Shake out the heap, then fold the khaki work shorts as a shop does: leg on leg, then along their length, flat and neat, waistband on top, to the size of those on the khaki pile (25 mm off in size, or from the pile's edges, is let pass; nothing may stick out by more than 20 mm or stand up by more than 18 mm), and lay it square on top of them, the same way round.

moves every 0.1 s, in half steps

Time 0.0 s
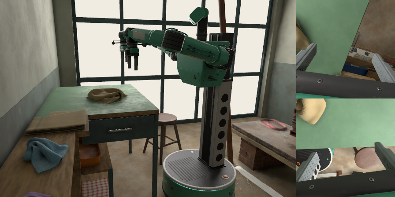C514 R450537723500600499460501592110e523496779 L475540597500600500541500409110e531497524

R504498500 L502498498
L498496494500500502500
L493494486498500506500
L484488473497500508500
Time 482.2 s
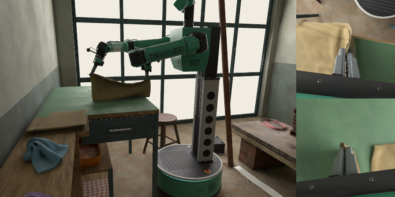C514 R396555651457589486470500595003e461506741 L497571680497598522520522404003e487520575

R483484571502504498500e507492545 L491490544498500498500
R483488571502504498500e509492545 L491492544498500498500
R485494571500504498500e507494541 L491494542
R485498569500506498500 L491498542500500498500
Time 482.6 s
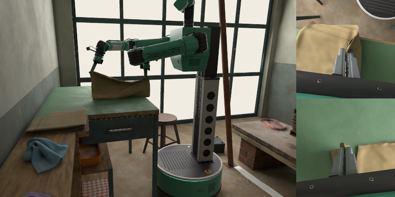C514 R392553666458590488472500596003e463505752 L495570689499598520520520404003e484519585

R483500571502506498500 L491502544
R483504571502504498500 L489504545502502500500
R485510573500504498500 L491506544
R485514573500504498500 L491508544
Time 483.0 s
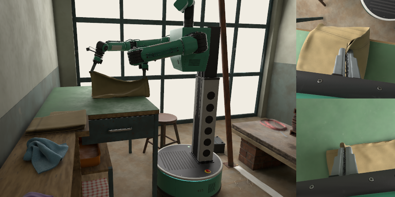C514 R388555682459591490476500597003e466506761 L492571699499598521519520404003e483520594

R485516571502504498500e514504533 L491510544500500500500
R484518567502504498500e512506527 L491510542
R486518565500506498500e512506527 L491512540
R488522563500506498500 L492512538
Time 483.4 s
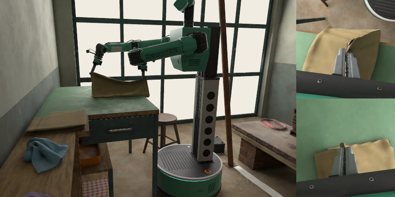C514 R384560697461591492479500598003e469507769 L490574708500598520520520404003e483521604

R488520559502504498500 L492512536500502500500
R488524553502504498500 L494514532
R489530551 L494518532
R489538551500502500500 L494524532
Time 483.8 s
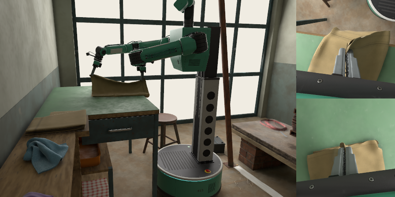C514 R381566709461592493481499598003e472509774 L488578715500598520519520404003e484522611

R491542551500502500500 L494528532
R491546549 L494528530
R491544548500504500500e504516504 L494526528
R493542540 L496526524
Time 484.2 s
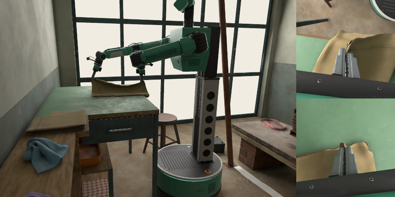C514 R379576719462592494483500599003e475513777 L486584722500598520519520404003e485525618

R494536532502502500500 L499524520
R496526524502502498500 L499516512
R499516514500502498500 L499508508
R502504506500502500500 L500504502
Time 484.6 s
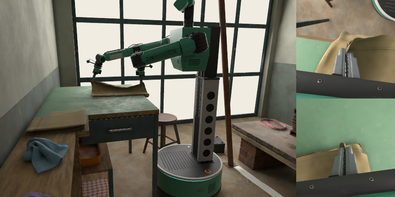C514 R378582724463593494485500599003e475516778 L485588725500598520519520404003e486527621

hold
R502496498
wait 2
L502498498500502500500
R502496496
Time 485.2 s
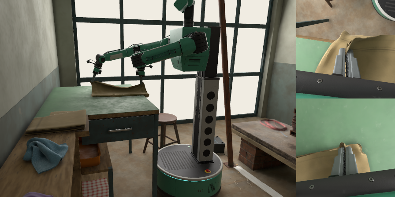C514 R377582724463593495485499599003e475516778 L485588725500598520518520404003e486527621

R502496494
hold
hold
hold
hold
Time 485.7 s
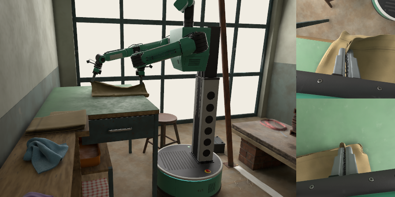C514 R377582723463593495485499599003e475516777 L485588725500598520518520404003e486527621

R504502500494498500500 L502500500
R502506502486496497500 L502504502
R499512508484496497500 L502510506
R499518512484496499500 L501516508
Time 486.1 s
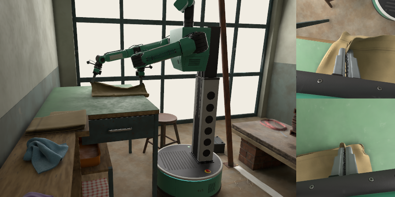C514 R377584724464592485482509598003e477518779 L485590726500598520518520404003e487528622

R499522514484496499500 L499518510
R499524514486496499500 L499518510
R499522512486496499500 L499518508
R501522510484496497500 L500516504500498500500
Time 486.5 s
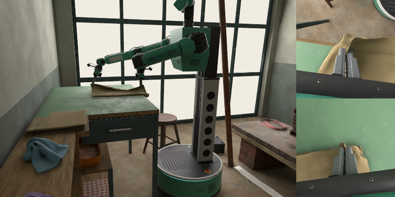C514 R376590727466590474480520596003e479522780 L484595728500598520518520404003e488530624

R501520508486496497500 L500514504
R500520506488498499500 L500514504
R502522506490498499500 L500514502
R502520506490496499500 L500512500
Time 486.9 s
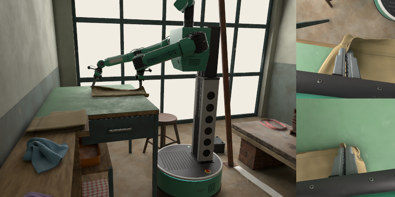C514 R376595729468588465478529593003e480526780 L484598729500598520519520404003e489531626

R502518504490496499500 L502512500
R502516502490498499500 L502510502
R502512502490498499500 L502506502
R502506500490498499500 L502502500
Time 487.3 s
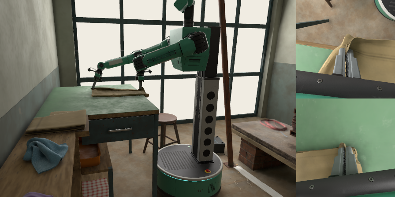C514 R376598730470585458476536590003e481530779 L484600729500598520518520404003e489532627

R504500498494498500500
L502500498
hold
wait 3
L500498498
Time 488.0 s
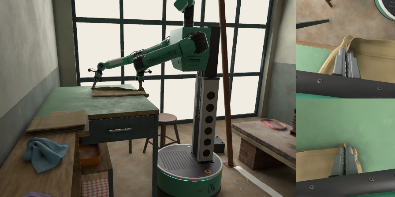C514 R376599730470585456475538589003e481531779 L484600729500598520518520404003e490533627

L500498500
hold
hold
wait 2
R502498502
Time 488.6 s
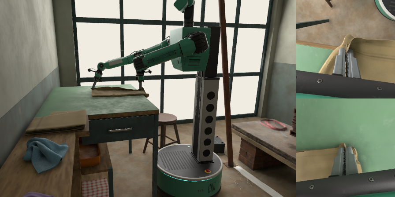C514 R376599730470585456475538589003e481531779 L483600730500598520518520404003e490532627

R500498506 L502500498498502500500
R499498508e493496491
R501496508500498500525 L502500498498500500531
R502496506
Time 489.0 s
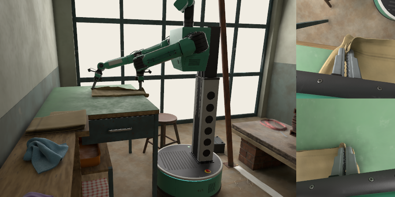C514 R376599732470585456475538589006e481530779 L483601729500598519518519403015e490532627

R502496504
hold
R502494500
R502492500 L502496498
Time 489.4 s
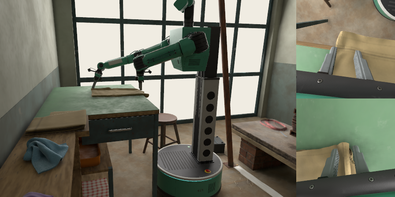C514 R376599732471585455475538589028e481530779 L483601729500598519518518403034e490532628

R500490504500500500506 L502494498
R501484508 L502486496
R503476512 L502478496
R505464518 L502464494
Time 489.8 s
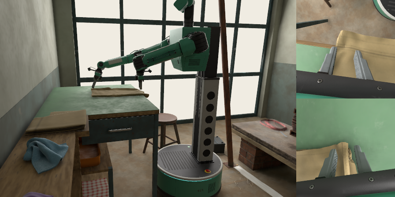C514 R375596734471585455475538589034e481529780 L483599729500598519518518403034e489531627

R509456521 L502452494
R511454521 L505448492
R515454521500500500526 L505450488500500502526e493484489
R521454521502498500500 L505450482502496504500
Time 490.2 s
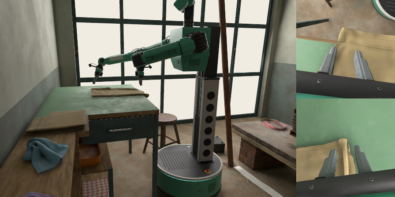C514 R377587739471585455475538589043e483525785 L484588728500598519518519403035e487526625

R531454522504496498500 L506454472503490508500
R541454523502494498500 L507454456503488510500
R548452525502492498500 L510454443503488508500
R556452530502492498500 L511454431501488508500
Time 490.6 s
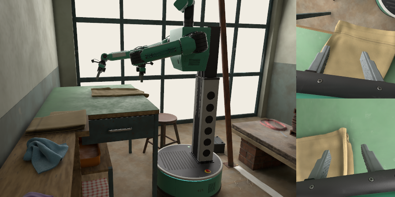C514 R385578745473586456471536589060e489520794 L485579719492597521524522406060e484522615

R560452530502494498500e539470547 L513454425501488508500
R558454530502494498500 L513456425503488510500
R556456528504492498500 L513460425503488510500
R553462524504492498500 L511464431501488508500
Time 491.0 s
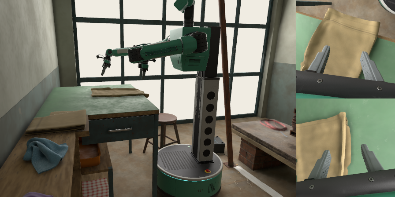C514 R397569751476587457467534588060e499514804 L487570704483596522531527409060e482517600

R545468521502494500500 L510470441501488508500
R533478516502494498500 L507478456501488508500
R523486510502494498500 L504486470501488508500
R512492503502494498500 L501492484502492506500
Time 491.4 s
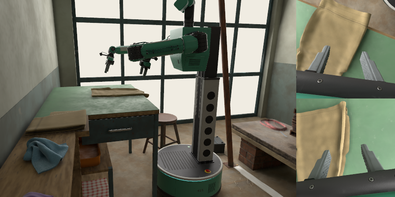C514 R404564755478588458463533587060e504511809 L488565694476594522537530412060e482513592

hold
R502496498500500500500
hold
R502498498500502502460
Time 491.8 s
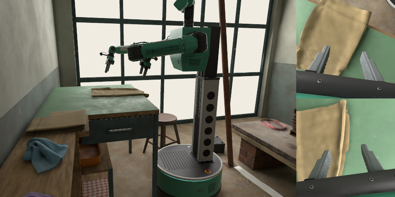C514 R404564755479588458463533587060e505511809 L488565693474594522538531413060e482513591

R501502490504506502460
R499508480508510503460
R496516466508512505474
R495522454508512505500
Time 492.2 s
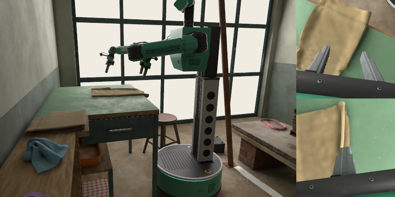C514 R403566751475589463468528590000e504512808 L488565694474594522538531413060e482513591

R496530446508512505500
R496534440508512505500
R496538440510512505500e466512472
R496540442510514505500
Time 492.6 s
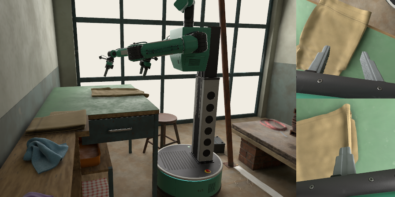C514 R402574740469591471475522594000e499514804 L488565694474594522538531413060e482513591

R497538452508514505500
R499536462508512505500
R498536472
R501538478
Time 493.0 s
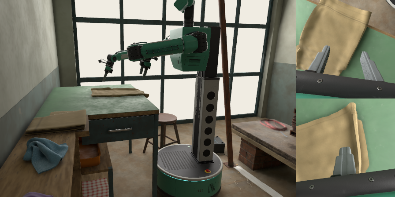C514 R400582731465591479483516597000e494518799 L488565694474594522538531413060e482513591

R501540482
R501540484
R501540484
R501536486
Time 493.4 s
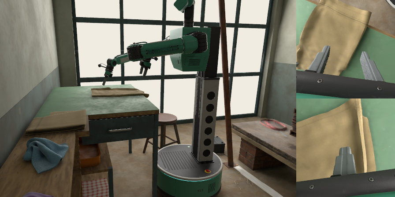C514 R400591728465591479483516597000e492522796 L488565694474594522538531413060e482513591

R503530492
R502524496e491504489
R502516500e494502494
R500508506
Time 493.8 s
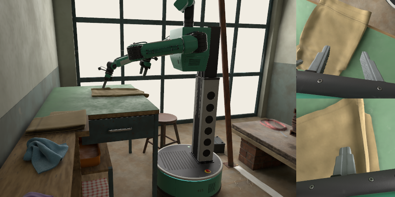C514 R400597727465591479483516597000e491524795 L488565694474594522538531413060e482513591

R499506514
R497504520
R497504522
R497502522
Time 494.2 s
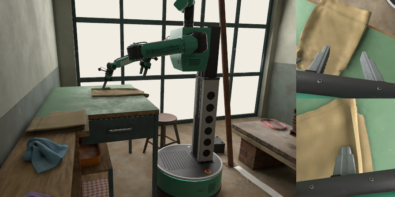C514 R399599731465591479483516597000e492524795 L488565694474594522538531413060e482513591

R497502520
R497504518
R499504516
R499504516
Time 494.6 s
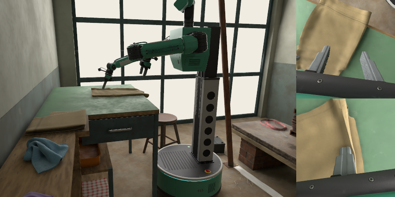C514 R398600735465591478483516597000e493524796 L488565694474594522538531413060e482513591

R499504514
R499502510
hold
R502494502
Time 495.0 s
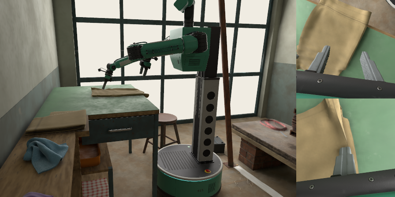C514 R397601737465591478483516597000e493525797 L488565694474594522538531413060e482513591

R508486505
R516476507
R525462512
R533450512
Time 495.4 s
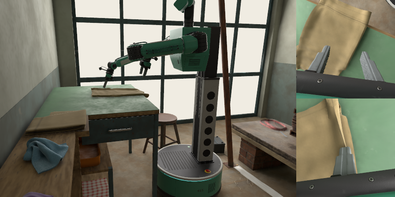C514 R400597739465591479483516597000e496522800 L488565694474594522538531413060e482513591

R535444514
R535446514
R527456512
R520468507
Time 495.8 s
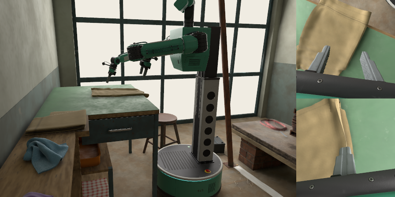C514 R407586743464591479483516597000e502517806 L488565694474594522538531413060e482513591

R510484501
hold
R502498498
hold
R500496498
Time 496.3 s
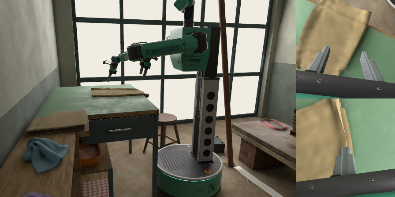C514 R408585743465591479483516597000e503517807 L488565694474594522538531413060e482513591

R491496489
R476498476e471504478
R454498461500502502500e452508461
R437498450
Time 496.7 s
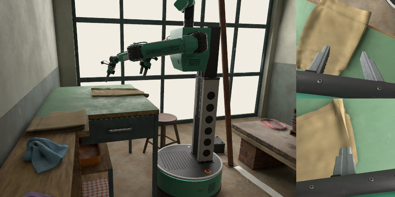C514 R402585739464591479483516597000e498517803 L488565694474594522538531413060e482513591

R430498443500500502500
R428496443502500504500
R435496448
R447498456
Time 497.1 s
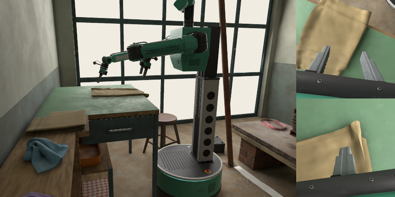C514 R387585727463590479483516597000e485521789 L488565693474594522538531413060e482513591

R462508469500500502500
R471520478
R479536483e478518462
R483546485e482518465
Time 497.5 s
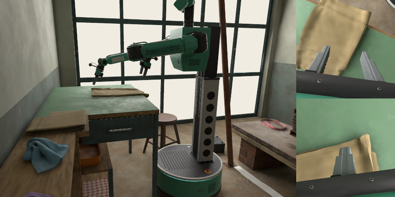C514 R380588723463590479483516597000e480524781 L488565694474594522538531413060e482513592

R487544489
R493534491
R498520500
R499510508
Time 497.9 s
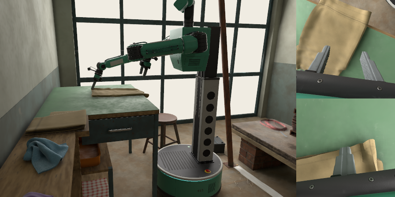C514 R377598721463590479483516597000e478527777 L488565693474594522538531413060e482513591

R499506516
R497504520
R497502520
R497502520
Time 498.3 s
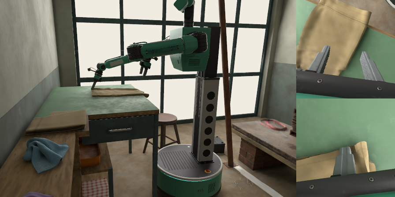C514 R376599725463590479483516597000e479528777 L488565694474594522538531413060e482513591

R499502520
R499502520
R497502520
R497500518
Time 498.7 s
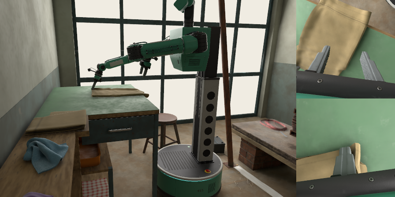C514 R375601729463590479483516597000e479529778 L488565694474594522538531413060e482513591

R497500514
R499498512
R502498506
R504496502
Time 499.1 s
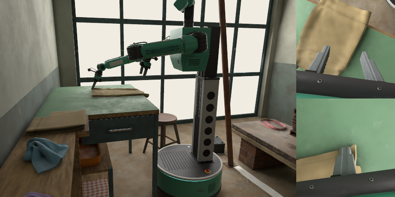C514 R374601732463590478483516597000e480529778 L488565694474594522538531413060e482513591

R510488501
R518474499
R530458500
R540446499e518472537
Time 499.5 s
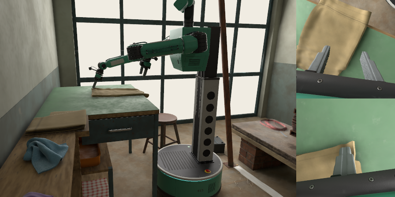C514 R378596732462590479483516597000e482527783 L488565694474594522538531413060e482513591

R544442499e519468539
R542444497
R536456498
R524466498
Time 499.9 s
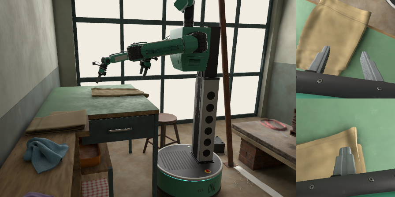C514 R386585732462590479483516597000e487521791 L488565694474594522538531413060e482513591

R514482499
hold
hold
hold
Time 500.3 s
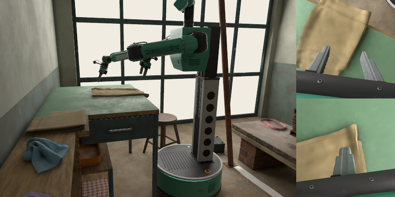C514 R387583732462590479483516597000e487520792 L488565694474594522538531413060e482513591

R504494496504490506540 L502498498504492502535
R506490494507478514540 L500498496508484507500
R510484495509474517540 L498498494509480509500
R514480493509474517540 L499498492509480509500
